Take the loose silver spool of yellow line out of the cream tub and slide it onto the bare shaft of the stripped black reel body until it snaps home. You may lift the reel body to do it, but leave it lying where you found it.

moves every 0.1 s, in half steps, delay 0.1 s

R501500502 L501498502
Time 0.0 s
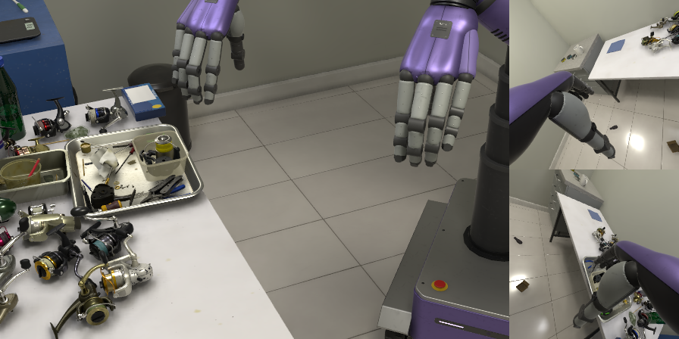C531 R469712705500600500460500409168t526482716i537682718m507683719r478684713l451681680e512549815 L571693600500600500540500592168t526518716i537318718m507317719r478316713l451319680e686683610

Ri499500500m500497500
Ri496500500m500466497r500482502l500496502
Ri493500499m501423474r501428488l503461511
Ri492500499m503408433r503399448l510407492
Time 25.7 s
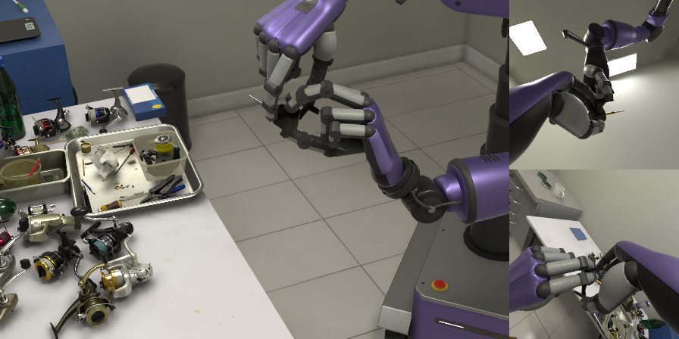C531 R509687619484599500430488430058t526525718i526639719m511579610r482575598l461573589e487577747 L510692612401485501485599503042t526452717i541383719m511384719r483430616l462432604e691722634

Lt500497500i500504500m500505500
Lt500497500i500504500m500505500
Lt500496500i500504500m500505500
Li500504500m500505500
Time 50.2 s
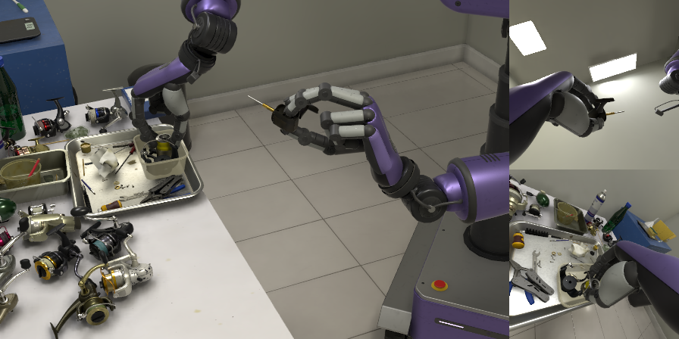C531 R429750698499600500406499535032t527552717i542605719m511615719r483570613l463569602e467624798 L510691612401485501485599502026t527445717i542393719m511394719r483424598l460427589e691722633

Rt502527492i498487496m499485495r500500495l501501496
Rr499501495l501501496
Rr499501495l500501496
Rr500501495l500501496
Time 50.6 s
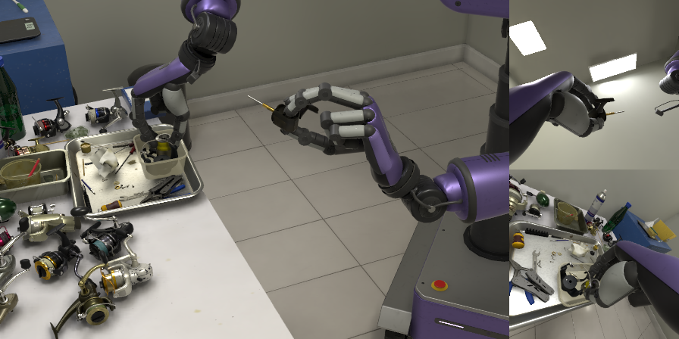C531 R429750698499600500406499535031t527552717i542604719m511615719r483570606l463570596e467624798 L510691612401485501485599502026t527445717i542393719m511394719r483424598l460427589e691722633

Rt501527492r500501495l500501496 Lt502470491
hold
Rr499502497l500501497
hold
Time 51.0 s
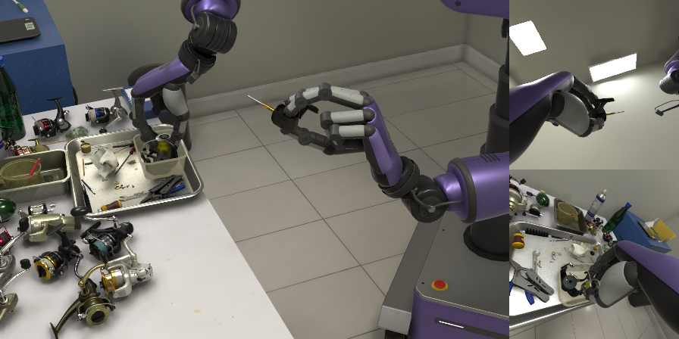C531 R429750698499600500406499535031t527552717i542603719m510614719r483571601l462572591e467624798 L510691612401485501485599502026t527445717i542393719m511394719r483424598l460427589e691722633

hold
Rr499503499l500501499
hold
hold
hold
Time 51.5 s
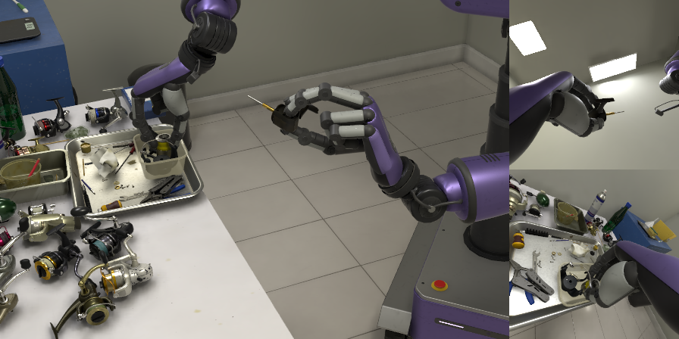C531 R429750698499600500406499535031t527552717i542603719m510614719r482575598l461573589e467624798 L510691612401485501485599502026t527445717i542393719m511394719r483424598l460427589e691722633

hold
hold
hold
hold
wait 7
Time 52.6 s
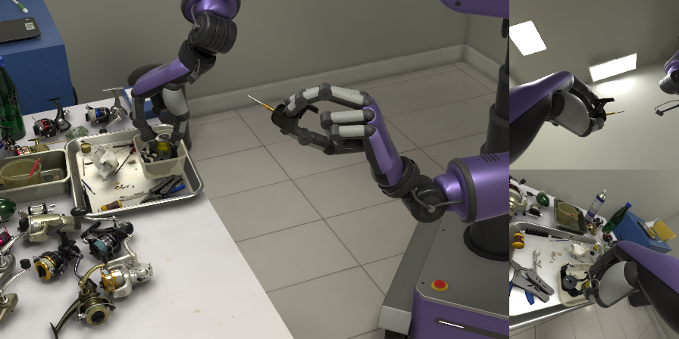C531 R429750698499600500406499535031t527552717i542603719m510614719r482575598l461574589e467624798 L510691612401485501485599502026t527445717i542393719m511394719r483424598l460427589e691722633

hold
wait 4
Rt500527492i498489496m500485494r500501499
hold
hold
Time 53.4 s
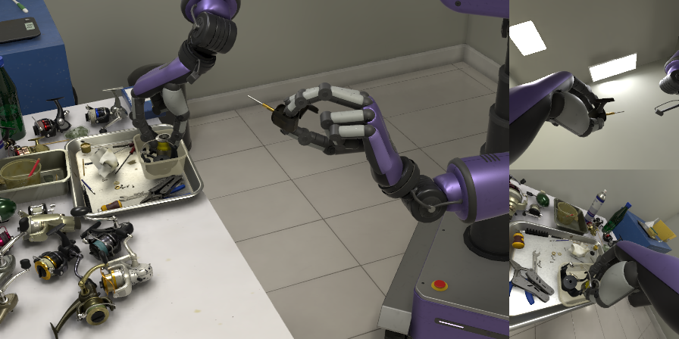C531 R429750698499600500406499535031t526552717i542603718m511614719r482575598l461574589e467624798 L510691612401485501485599502026t527445717i542393719m511394719r483424598l460427589e691722633

hold
hold
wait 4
Li497511497
hold
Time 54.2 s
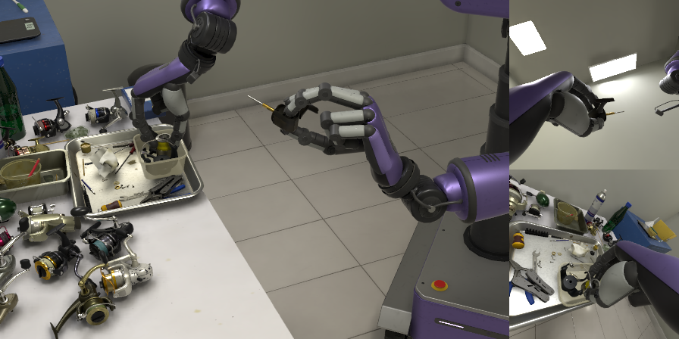C531 R429750698500600500407500536030t526552717i542603718m511614719r482576598l461573589e467624798 L510691612401485501485599502026t527445717i542393719m511394719r483424598l460427589e691722633

Li498511496
hold
hold
Lt502470490
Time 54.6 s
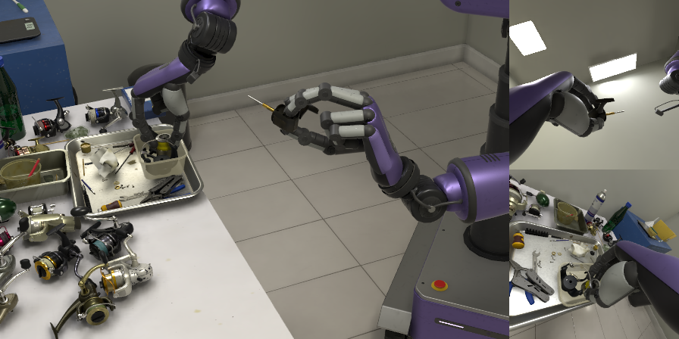C531 R429750698500600500407500536030t526552717i542603718m511614719r482576598l461573589e467624798 L510691612401485501485599502026t527445717i541393719m511394719r483424598l460427589e691722633

Li498510497
hold
hold
hold
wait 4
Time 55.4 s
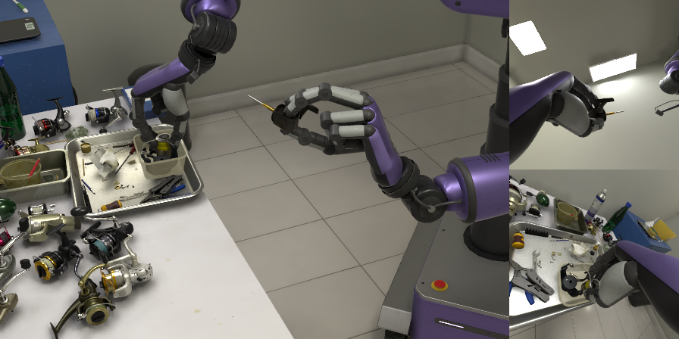C531 R429750698500600500407500536030t526552717i542603718m511614719r482576598l461573589e467624798 L510691612401485501485599502026t527445717i541393719m511394719r483424598l460427589e691722633

hold
hold
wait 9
Ri497490497m500484494
hold
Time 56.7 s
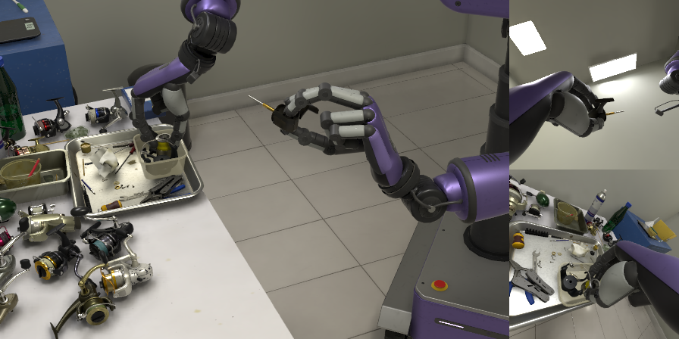C531 R429750698500600500407500536031t526552717i542603718m511614719r482576598l461573589e467624798 L510691612401485501485599502026t527445717i541393719m511394719r483424598l460427589e691722633

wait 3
Lt501470490
hold
hold
R502490507
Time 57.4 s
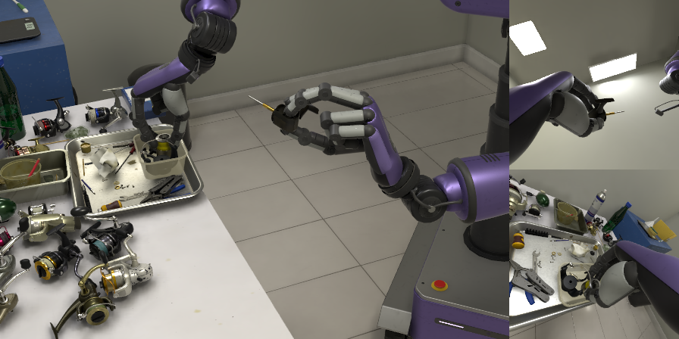C531 R429750698500600500407500536031t526552717i541603719m511614719r482576598l461573589e467624798 L510691612401485501485599502026t526445717i541393719m511394719r483424598l460427589e691722633

R504478509
R503464511t500524493i498491497m499485494
R501454513t499518495i499495498m500488495 Lt502470490
R499446510t500521494i499493498m500487495
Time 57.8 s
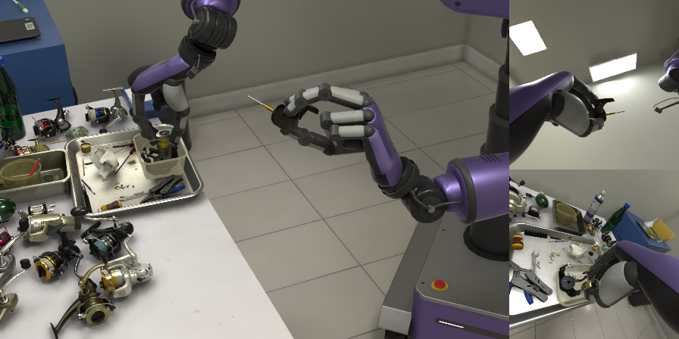C531 R429747699500600499407500536031t526552717i541603719m511615719r482576598l461574589e467625802 L510691612401485501485599502026t526445717i541393719m511394719r483424598l460427589e691722633

R500440508t500524493i498492497m500485494e500480485
R500432506t501527492i498490497m499483494e499478481
R500432506e499472475
R501454504e497466466
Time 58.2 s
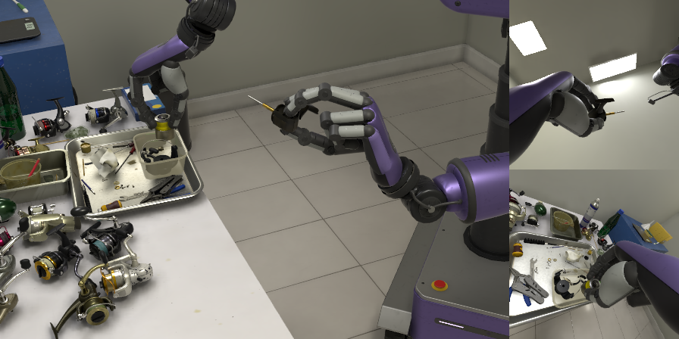C531 R429735700500600499407500536031t525552717i541603718m511615719r482576598l461574589e468627809 L510691612401485501485599502026t526445717i541393719m511394719r483424598l460427589e691722634

Re495466457
hold
hold
hold
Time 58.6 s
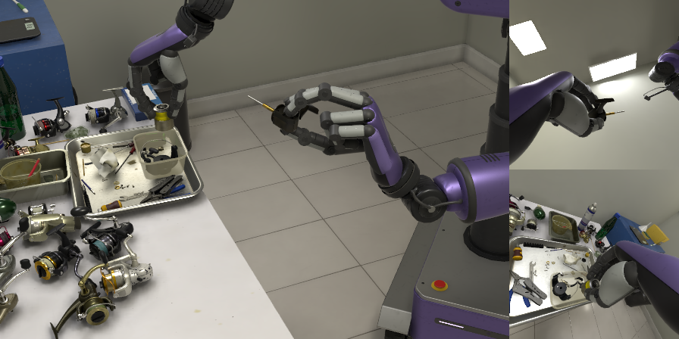C531 R429730700500600500407500536031t526552717i542603719m510615719r482576598l461574589e468627809 L510692612401486501486599503026t526445717i541393719m511394719r483424598l460427589e691722633

hold
R501494504
R501494504
hold
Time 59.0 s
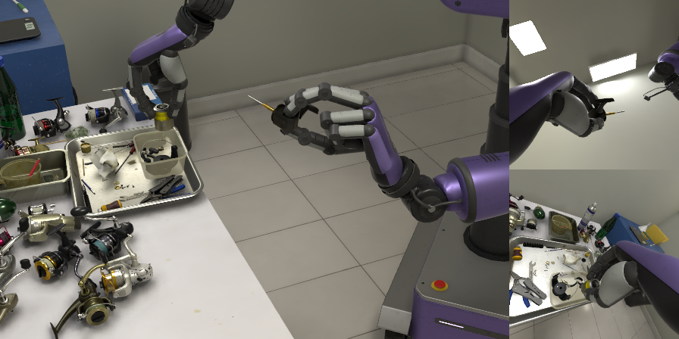C531 R429729700500600500407500536031t526552717i542603719m510615719r482576598l461574589e468627809 L510691612401485501485599502026t526445717i541393719m511394719r483424598l460427589e691722633

hold
R500496506
Li498510497
hold
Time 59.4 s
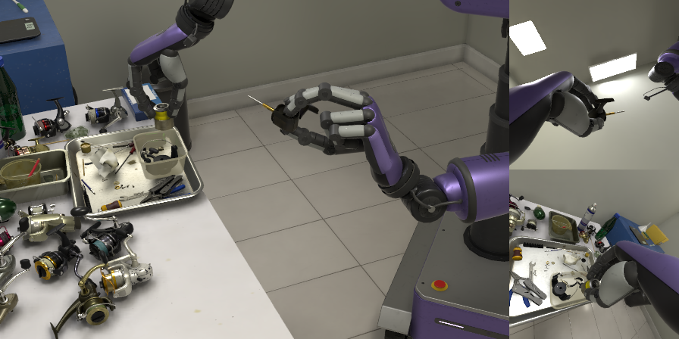C531 R429729700500600500407500536031t526552717i542603719m510615719r482576598l461574589e468627809 L510691612401485501485599502026t526445717i541393719m511394719r483424598l460427589e691722633

hold
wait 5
Lt503470490
hold
hold
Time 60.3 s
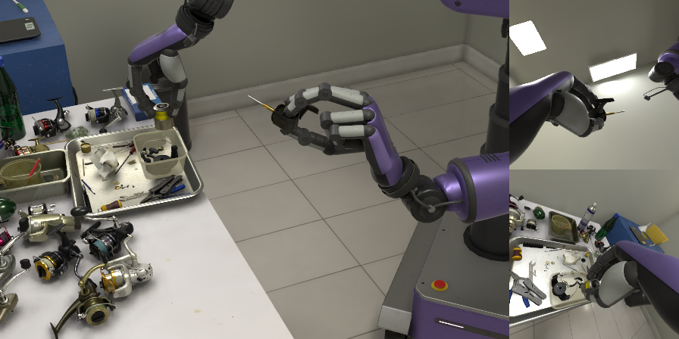C531 R429729700500600500407500536031t526552717i542603719m510615719r482576598l461574589e468627809 L510691612401485501485599502026t526445717i541393719m511394719r483424598l460427589e691722633

Lt502470490
hold
hold
hold
hold
hold
hold
hold
hold
Lm499517492
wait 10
Rm500483493
hold
hold
hold
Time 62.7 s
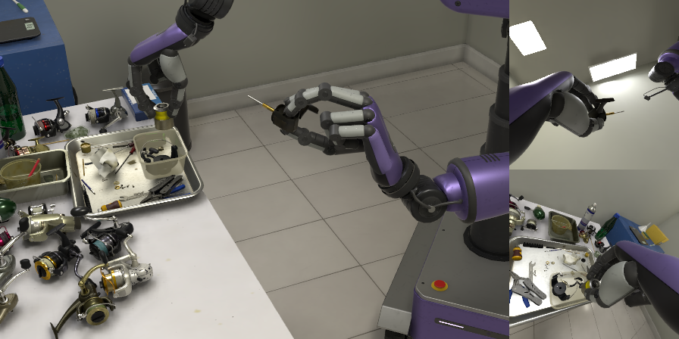C531 R429729700500600500407500536031t526552717i542603719m511615719r482576598l461574589e468627809 L510691612401485501485599502026t526445717i542393719m511394719r483424598l460427589e691722633

hold
hold
hold
hold
hold
hold
hold
Li499510497
hold
hold
Li498509497
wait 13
R512482493488492499500
R521468483474484495500
R526462482468480495500
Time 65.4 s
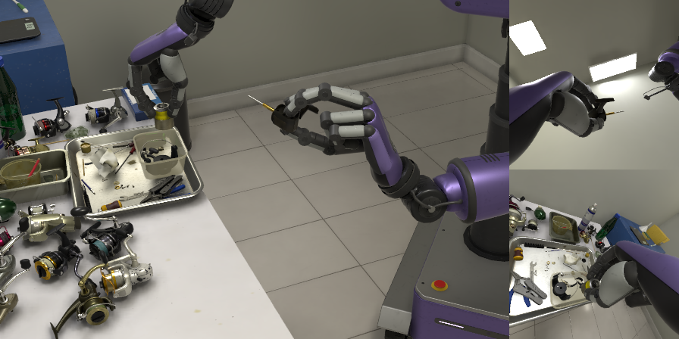C531 R430728698501600497406502533031t526552717i542603719m511615719r482576598l461574589e469629812 L510692612401485501485599503026t526445717i541392719m511394719r483424598l460427589e691722634

R526466480468478495500t502527492i498491497m500482492
R528468475469480493500
R528466475469480493500
R525464476466480495500
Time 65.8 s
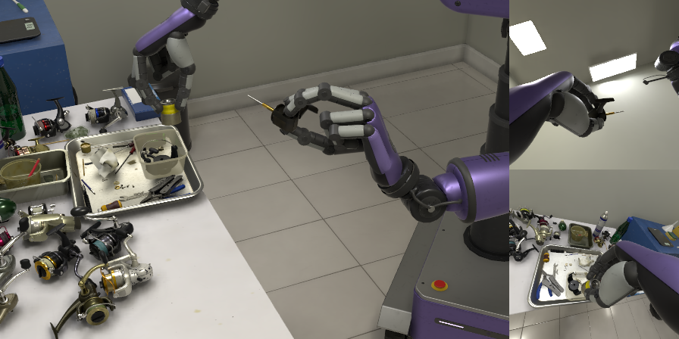C531 R436720692507597476402511517031t526552717i542603719m511614718r482576598l461574589e475654829 L510692612401485501485599503026t526445717i541392719m511394719r483424598l460427589e691722633

R525466476466480495500
R526468474466480495500e526556526
R527468472466480495500
R528468475467480493500
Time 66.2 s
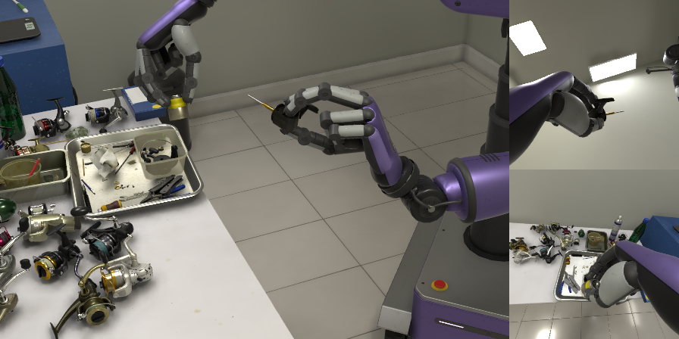C531 R441713684516589456401517499031t526552717i542603719m511614718r482576598l461574589e483673838 L510691612401485501485599502026t526445717i541392719m511394719r483424598l460427589e691722633

R524466474465480492500
R524468474464482494500
R524468474464482494500
R524466474464482494500
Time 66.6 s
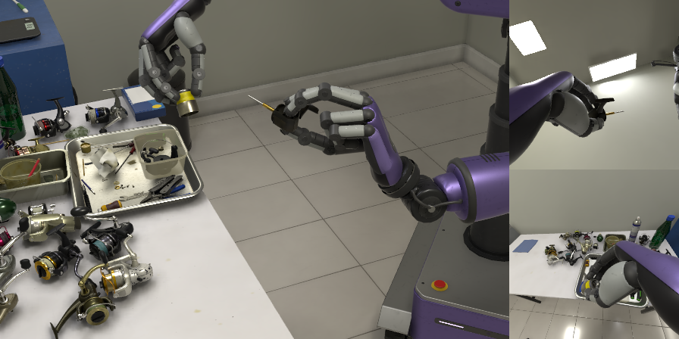C531 R447706677528576441404519479031t526552717i542603719m511614718r482576598l461574589e491687842 L510691612401485501485599502026t526445717i541392719m511394719r483424598l460427589e691722633

R525466472464482494500e514534494
R525470472466482495500
R525470472466482495500
R522468473465482492500
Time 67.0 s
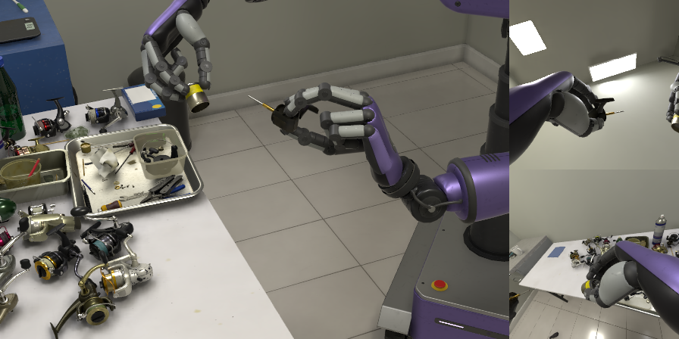C531 R454698669541560431410516460031t526552717i542603719m511614718r482576598l461574589e496697843 L510692612401485501486599502026t526445717i541392719m511394719r483424598l460427589e691722633

R522468473465484492500
R521472471467484493500
R521470469466484495500
R523470469467484493500 L501496502500500500500
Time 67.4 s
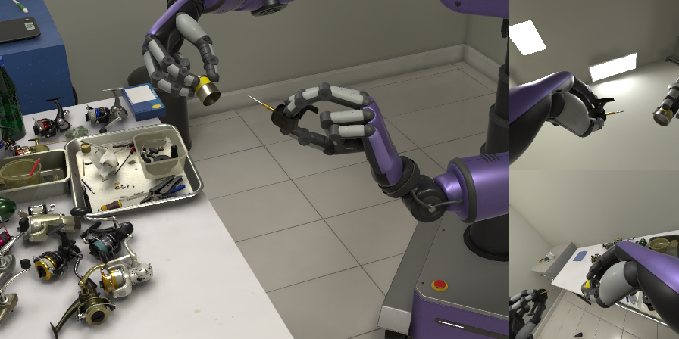C531 R459691662554541427418509444031t526552717i542603719m511614718r482576598l461574589e499706839 L510691612401486501486599502026t526445717i541392719m511394719r483424598l460427589e692722633

R523470469467484493500
R524474467467484493500
R526478466469486493500
R531486465479492494500
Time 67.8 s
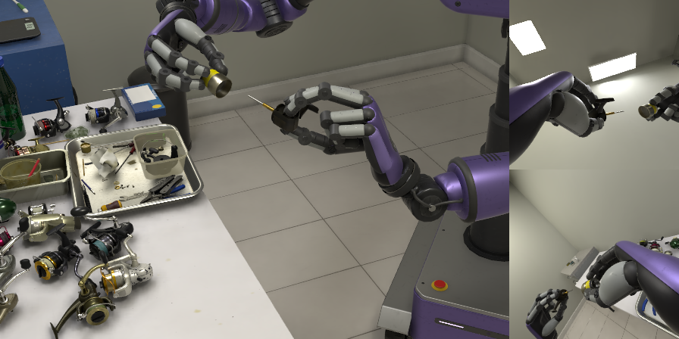C531 R465684655567522429428497431031t526552717i542603719m511614718r482576598l461574589e502719826 L510691612401486501486599502026t526445717i541392719m511394719r483424598l460427589e692722633

R535492464
R539498465497504497500
R538502469e492498483
R526504480
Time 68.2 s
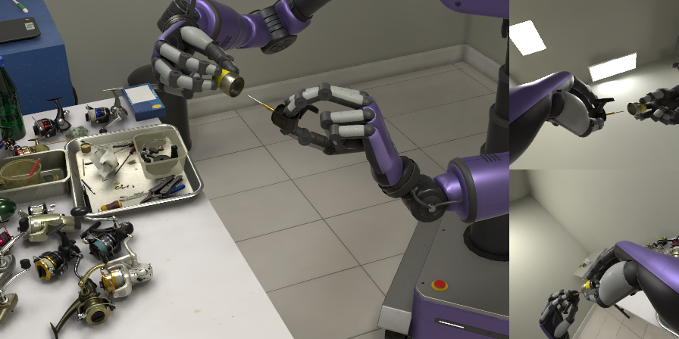C531 R472681647571513431431492428031t526552717i542603719m511614718r482576598l461574589e504725817 L510691612401486501486599502026t526445717i541392719m511394719r483424598l460427589e692722633

hold
hold
hold
hold
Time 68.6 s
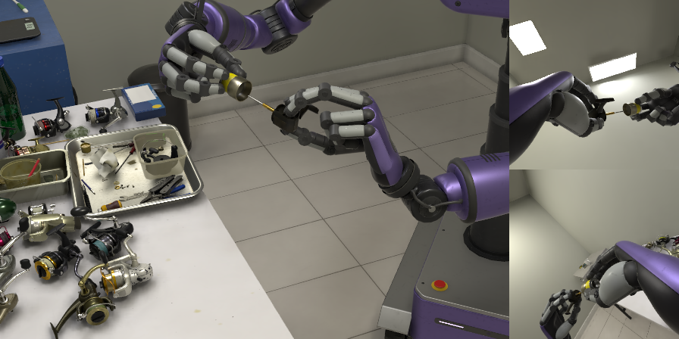C531 R475682644570513430430492429031t526552717i542603719m511614718r482576598l461574589e504725818 L510691612401486501486599502026t526445717i541392719m511394719r483424598l460427589e691722633

hold
R502500501
hold
R502500501
hold
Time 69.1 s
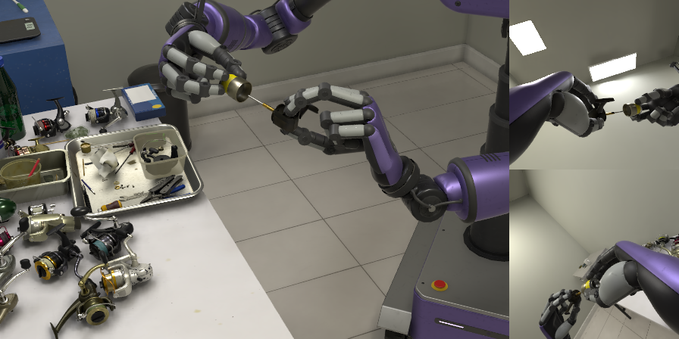C531 R475683643570513430430492429031t526552717i542603719m511614718r482576598l461574589e504725818 L510691612401486501486599502026t526445717i541392719m511394719r483424598l460427589e692722633

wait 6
Lt501469490
Li498509498
hold
hold
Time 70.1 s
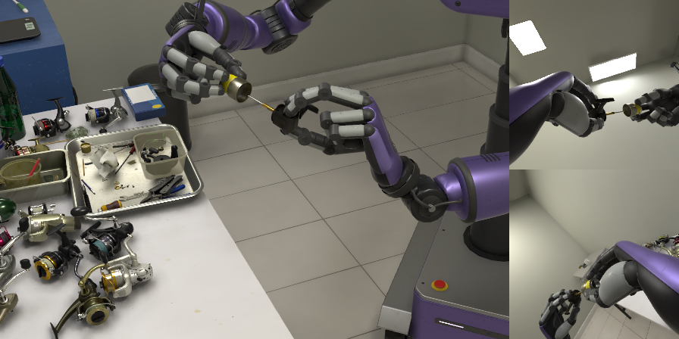C531 R475683643570513430430492429031t526552717i542603719m511614718r482576598l461574589e504725818 L510691612401486501486599502026t526445717i541392719m511394719r483424598l460427589e692722633

hold
hold
hold
hold
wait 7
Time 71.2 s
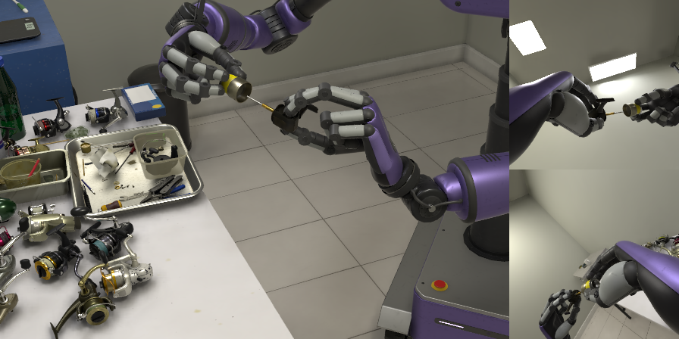C531 R475683643570513430430492429031t526552717i542603719m511614718r482576598l461574589e504725818 L510691612401486501486599502026t526445717i541392719m511394719r483424598l460427589e692722633

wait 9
Lm499516493
hold
hold
Li499510497
hold
hold
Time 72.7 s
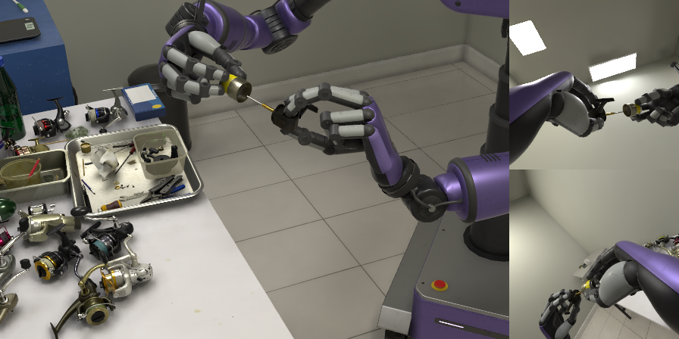C531 R475683643570513430430492429031t526552717i542603719m511614718r482576598l461574589e504725818 L510691612401486501486599502026t526445717i541392719m511394719r483424598l460427589e692722633

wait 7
Lt502470490
hold
hold
hold
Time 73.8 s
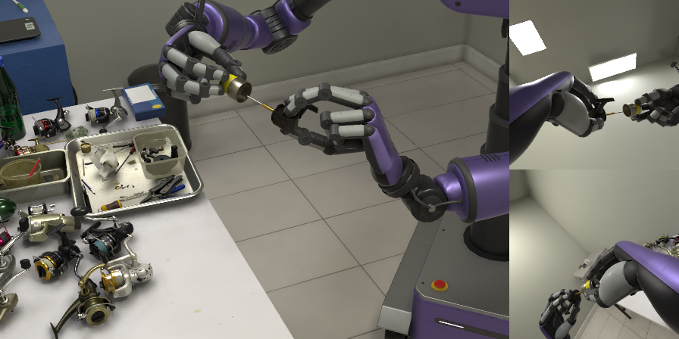C531 R475683643570513430430492429031t526552717i542603719m511614718r482576598l461574589e504725818 L510691612401486501486599502026t526445717i542392719m511394719r483424598l460427589e692722633

hold
hold
hold
Li498510497
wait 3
R509502490
R519506478499498498500
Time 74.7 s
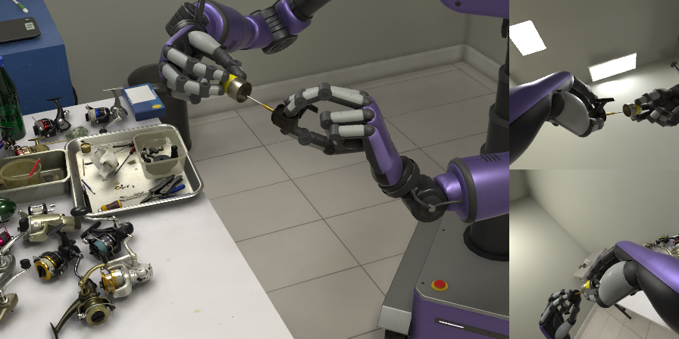C531 R475683643570513430430492429031t526552717i542603719m511614718r482576598l461573589e504725818 L510691612401486501486599502026t526445717i542392719m511394719r483424598l460427589e692722633

R524508474
R523504477
R519498485
R515498492
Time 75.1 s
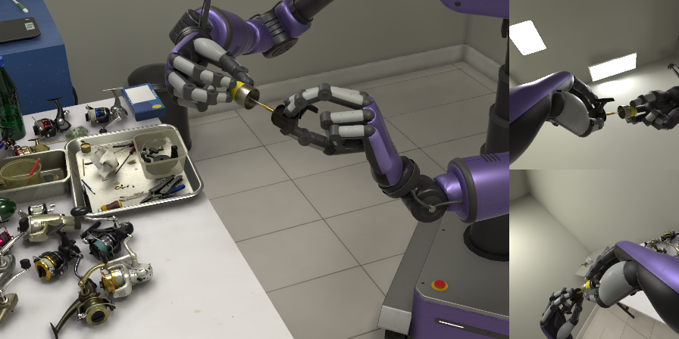C531 R479684637572512431431492428031t526552717i542603719m511614718r482576598l461573589e504727814 L510691612401486501486599502026t526445717i542392719m511394719r483424598l460427589e692722633

Rt502527492i498492497m499483493
hold
R501498502
hold
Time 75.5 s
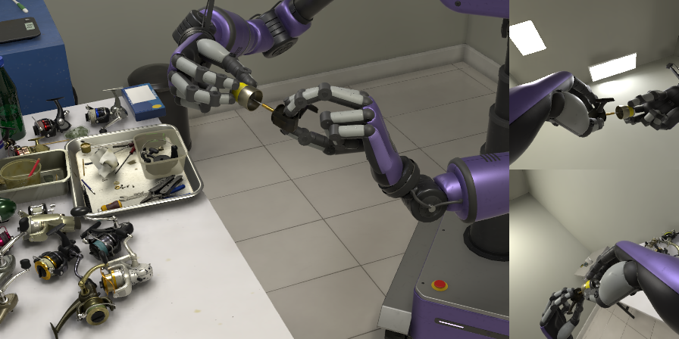C531 R481684637571512431431492428031t526552717i541603718m510614718r482576598l461573589e504727814 L510691612401486501486599502026t526445717i542392719m511394719r483424598l460427589e692722633

hold
hold
hold
hold
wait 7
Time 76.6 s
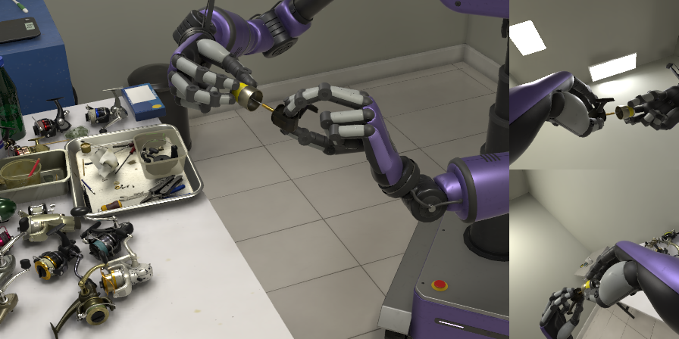C531 R481685636571512431431492428031t526552717i541603718m510614718r482576598l461573589e504727814 L510691612401486501486599502026t526445717i542392719m511394719r483424598l460427589e692722633

hold
hold
hold
hold
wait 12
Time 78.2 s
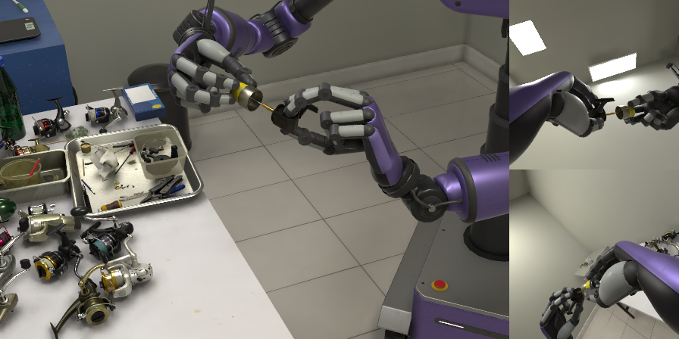C531 R481685636571512431431492428031t526552717i541603718m510614718r482576598l461573589e504727814 L510691612401486501486599502026t526445717i542392719m511394719r483424598l460427589e692722633

hold
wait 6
Rt501527492i499492498
hold
hold
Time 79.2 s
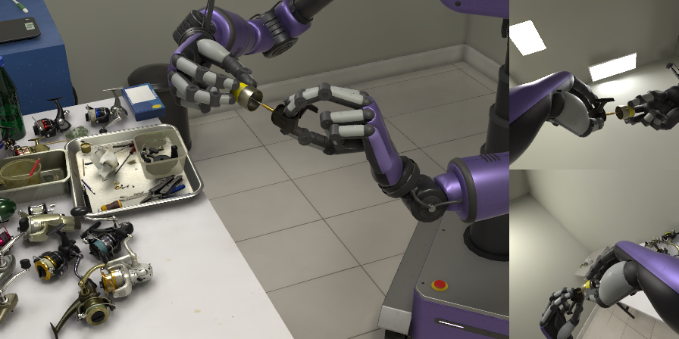C531 R481685636571512430431492428030t526552717i542603719m510614718r482576598l461573589e504727814 L510691612401486501486599502026t526445717i542392719m511394719r483424598l460427589e692722633

R503496503
R506496500
R507498498
hold
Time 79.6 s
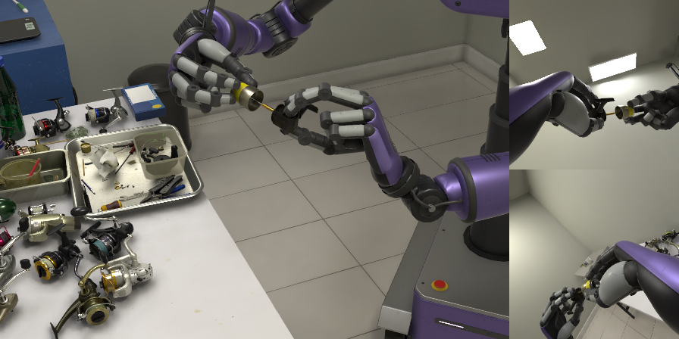C531 R481684636571512431431492428030t526552717i542603719m510614718r482576598l461573589e504726814 L510691612401486501486599502026t526445717i542392719m511394719r483424598l460427589e692722633

R504498501
hold
hold
hold
hold
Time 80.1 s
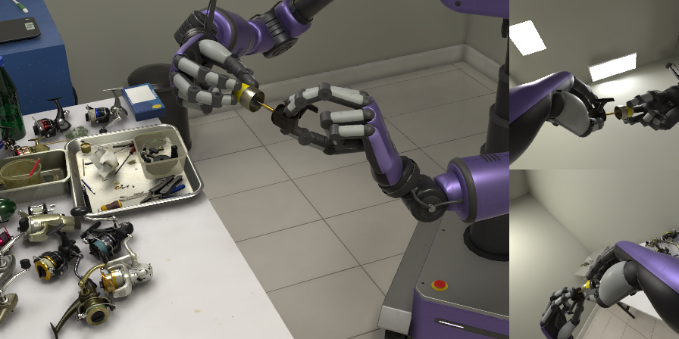C531 R482685636571512430431492428030t526552717i542603719m510614718r482576598l461573589e504727814 L510691612401486501486599502026t526445717i542392719m511394719r483424598l460427589e692722633

hold
hold
hold
hold
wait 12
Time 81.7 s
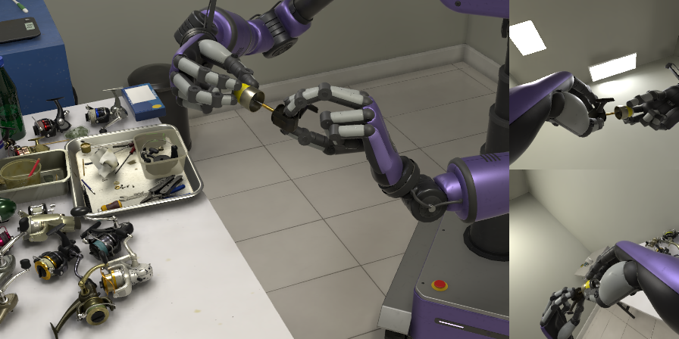C531 R482685636571512430431492428030t526552717i542603719m510614718r482576598l461573589e504727814 L510691612401486501486599502026t526445717i542392719m511394719r483424598l460427589e692722633

hold
hold
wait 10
Li498511496
hold
